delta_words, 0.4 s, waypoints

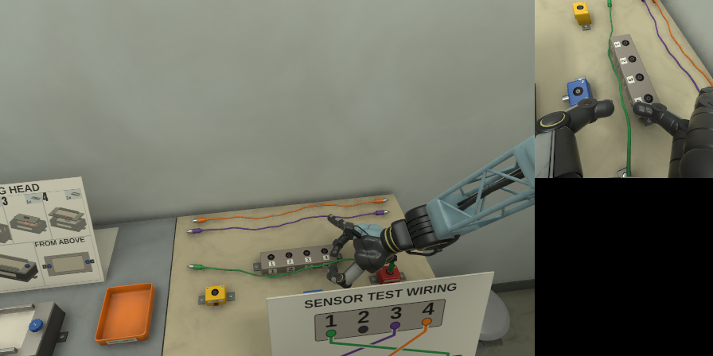R 133 800 507, -64 74 19, 24 -4 97, 27, tips 0 -26 158, 30 121 161, 0 24 160, -30 122 159. Base. Camera 1719, -3 69 72, 100 4 0

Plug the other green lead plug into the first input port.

R left 156 up 6 away 12 tipaway 2 cw 2 tipright 5 open 1t500500500i500504496m500500499r500504497 B500500500
